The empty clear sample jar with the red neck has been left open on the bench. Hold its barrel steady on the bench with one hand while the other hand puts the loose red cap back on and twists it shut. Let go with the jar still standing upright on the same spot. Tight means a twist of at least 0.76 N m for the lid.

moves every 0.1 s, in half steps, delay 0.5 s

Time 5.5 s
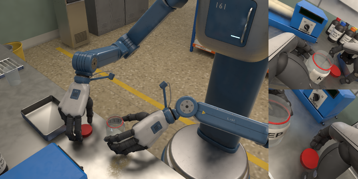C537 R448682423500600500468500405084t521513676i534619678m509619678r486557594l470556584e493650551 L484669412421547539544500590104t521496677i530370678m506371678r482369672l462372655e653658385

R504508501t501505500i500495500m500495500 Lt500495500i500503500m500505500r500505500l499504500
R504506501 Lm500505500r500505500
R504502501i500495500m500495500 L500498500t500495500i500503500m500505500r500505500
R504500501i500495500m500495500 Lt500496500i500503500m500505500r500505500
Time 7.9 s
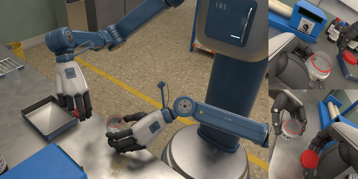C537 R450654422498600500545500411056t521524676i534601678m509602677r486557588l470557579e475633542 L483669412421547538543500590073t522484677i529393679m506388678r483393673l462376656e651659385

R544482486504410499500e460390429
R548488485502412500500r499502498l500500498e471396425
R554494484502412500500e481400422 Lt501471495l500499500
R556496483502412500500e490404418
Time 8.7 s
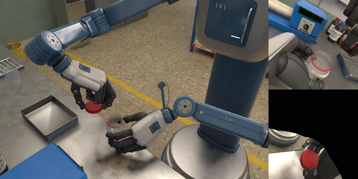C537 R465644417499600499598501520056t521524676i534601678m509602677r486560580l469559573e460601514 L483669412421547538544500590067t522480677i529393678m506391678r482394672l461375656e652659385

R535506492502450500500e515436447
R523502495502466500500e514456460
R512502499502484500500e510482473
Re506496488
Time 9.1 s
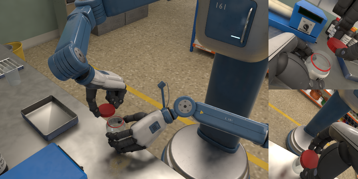C537 R476645414500600499568501573056t521524676i534601678m509602677r486560580l469559572e458582499 L483669412421547538544500590067t522480676i529393678m506391678r482394672l461375656e652659385

Rt504530494r500501499
hold
R502498502
R506508501503500505500e507498486
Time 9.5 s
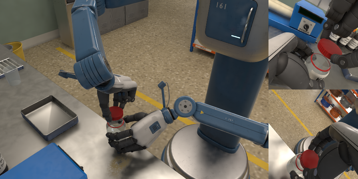C537 R482646412500600500541500591056t521524676i534601678m509602677r486560580l469559572e460567489 L483669412421547538544500590067t522480676i529393678m506391678r482394672l461375656e652658385

R509516502505500511500e510490479
R511520502505498513500e512488473
R509516502504500509500e512484473
R507516503503500505500e510490479
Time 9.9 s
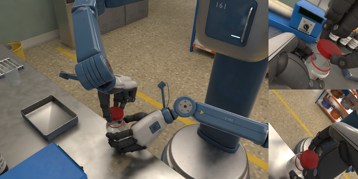C537 R482647412500600500541500591056t521524677i534601678m509601677r486561579l469559572e460567488 L483669412421547538544500590067t522480676i529393678m506391678r482394672l461375656e652658386

R500512502e507488486 Le496498499
R497508505e503490495
R491498504497500497500e501484496
R493502506496500493500
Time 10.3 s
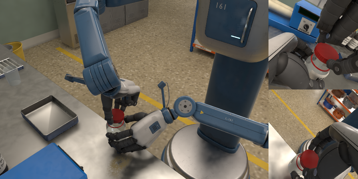C537 R483650412493600503540500592056t522524677i534601678m509601677r486561579l469559572e462565485 L483669412421547538544500590067t522480676i529393678m506391678r482394672l461375656e652659385

R495500503495500489500
R499504504495500489500
R500504502496500491500
R502506502
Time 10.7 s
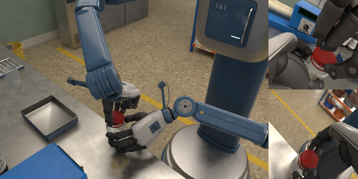C537 R483653413492600504540500592056t522524677i534601678m509601677r486561579l469559572e463561483 L483669412421547538544500590067t522480676i529393678m506391678r482394672l461375656e652659385

R504508499
hold
hold
hold
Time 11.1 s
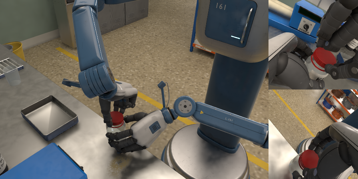C537 R482654413499600501540500592056t522524677i534601678m509601677r486561579l469559572e461561486 L483669412421547538544500590067t522480676i529393678m506391678r482394672l461375656e652659385

R502500502498524500500
R502500502498552500500e489514525
R502502502500576500500
R502500502500592498500e478516556
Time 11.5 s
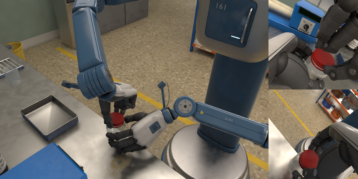C537 R482655413500600500540499592056t522524677i534601678m509601677r486561579l469559572e461563486 L483669412421547538544500590067t522480676i529393678m506391678r482394672l461375656e652659385

R503500503498600498500
R503500503498602498500e471512589
R503500503498602498500
R502498502495602497500e475504608
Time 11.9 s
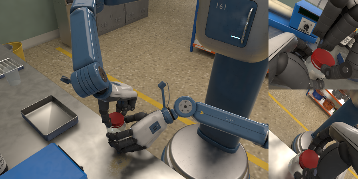C537 R482655413499600500561500579056t521524677i534601678m509601677r486561579l469559572e460564489 L483669412421547538544500590067t521480676i529393678m506391678r482394672l461375656e652659385

R502498502495602497500
R504500501495600497500e485488600
R504498501496590499500
R504498501496578499500
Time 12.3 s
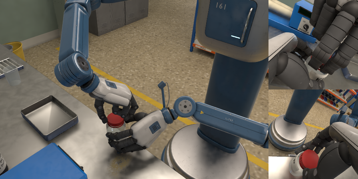C537 R483655413499600502598501521056t521524677i534600678m509601677r486561579l469559572e455565503 L483669412421547539544500590067t521480676i529393678m506391678r482394672l461375656e652659385

R504500501496570499500
R504498501496558499500e500470535
R507498503496548499500
R506500501498544500500
